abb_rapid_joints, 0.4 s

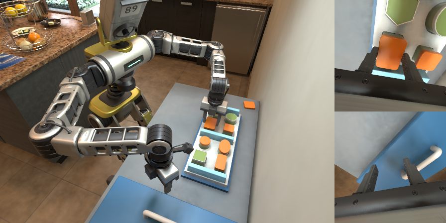R joints 97 53 -91 89 -86 94 -36, 487 -294 166, 0 0 -100, 95 -31 0, 55. L joints 81 34 -86 97 83 -90 -12, 455 122 80, 1 -1 -100, 97 26 0, 51. Torso joints 355. Base. Camera 698 -541 767, -44 59 -68, 80 60 0
T_ROB_R: MoveAbsJ [96.9,52.8,-91.4,89.0,-86.0,94.3,-35.6], vmax, fine, tool0;
T_ROB_R: g_MoveTo 54.9;
T_ROB_L: MoveAbsJ [81.2,33.6,-85.8,96.8,82.6,-89.7,-12.3], vmax, fine, tool0;
T_ROB_L: g_MoveTo 51.0;
Set_torso [355.1];
Set_base [0.0,0.0,0.0];

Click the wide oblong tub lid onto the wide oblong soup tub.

T_ROB_R: MoveAbsJ [96.9,52.8,-91.4,88.9,-86.0,94.4,-35.7], vmax, fine, tool0;
T_ROB_L: MoveAbsJ [81.1,33.1,-86.1,96.4,82.4,-90.1,-11.9], vmax, fine, tool0;
T_ROB_L: g_MoveTo 66.0;
